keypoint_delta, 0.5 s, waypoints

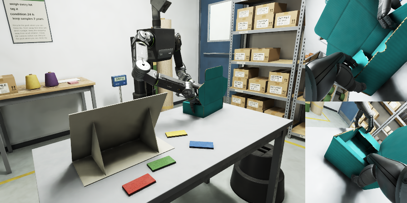R 252 450 1208, 2 100 1, 72 -2 70, 6, tips 13 34 102, 18 52 105, 4 53 104, -11 53 102, -24 52 92. L 350 405 1419, 40 90 -16, -59 39 71, 52, tips 12 -7 104, 18 -71 105, 3 -73 105, -11 -72 102, -24 -73 92. Base. Camera 1281, -2 29 96, 100 5 0

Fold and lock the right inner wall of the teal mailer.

R505522495507501510498500502t501504499i499493498m500498500r500498500l500498500 L502503500506496492489509513t500500500i500501500m500509499r500499500l501500500 B500500500
